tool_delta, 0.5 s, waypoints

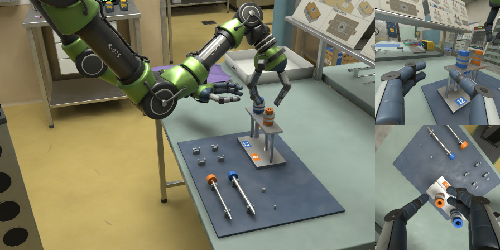R 221 498 1002, -1 98 -19, -92 7 39, 35, tips 0 -26 145, 12 26 147, -12 26 147. L 157 577 1206, 96 0 -27, -27 0 -96, 45, tips 0 31 145, 12 -30 146, -12 -30 146. Base. Camera 735, -1 50 87, 100 2 0

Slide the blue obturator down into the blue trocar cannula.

R570556600527566452499t500500500i500500500m500500500 L499500500500500500501t500500500i500500500m500499500 B500500500
